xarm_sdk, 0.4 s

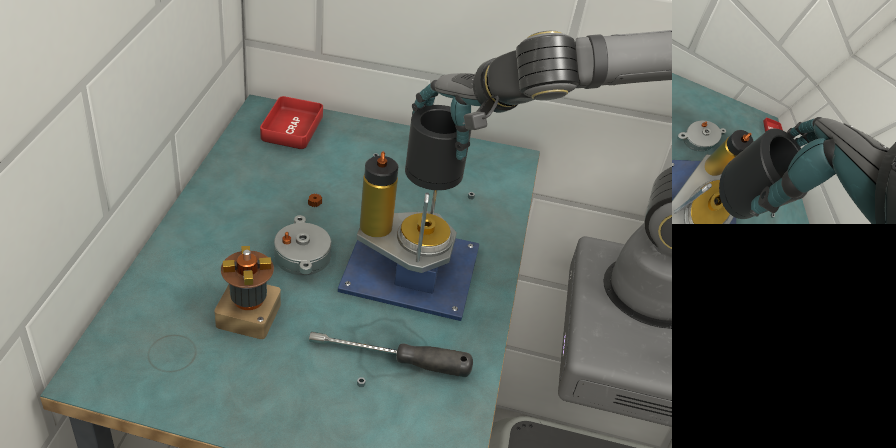R 409 43 266, 15 -10 -98, 75 -64 18, 77, tips 12 -6 104, 19 84 104, 0 82 110. Base. Camera 320 977 901, 18 -73 -66, -96 -27 4
arm.set_servo_cartesian([409.0, 42.6, 265.8, 169.7, -1.0, 49.9])
arm.set_gripper_position(810)
arm.move_thumb(11.5, -6.5, 104.2)
arm.move_index(18.6, 84.0, 104.0)
arm.move_middle(-0.3, 81.8, 110.4)
base.move(0.0, 0.0, 0.0)

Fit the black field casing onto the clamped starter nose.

arm.set_servo_cartesian([408.0, 43.0, 189.1, 169.7, -1.0, 49.8])
arm.set_gripper_position(648)
arm.move_thumb(10.9, 30.9, 105.4)
arm.move_index(17.8, 63.3, 105.7)
arm.move_middle(1.6, 56.3, 109.0)
base.move(-0.1, 0.2, 0.0)
